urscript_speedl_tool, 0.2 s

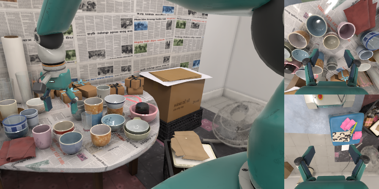R 564 137 237, 0 100 0, -59 0 80, 96. L -247 301 568, 1 100 9, -99 0 10, 75. Camera 803, 2 38 92, 100 -5 0

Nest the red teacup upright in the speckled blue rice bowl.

speedl(in_tool([0.000, 0.000, 0.000, 0.00, 0.00, 0.00]), a=5) # right
rq_move(0) # right
speedl(in_tool([0.005, 0.000, 0.056, -0.01, -0.10, 0.04]), a=5) # left
rq_move(56) # left
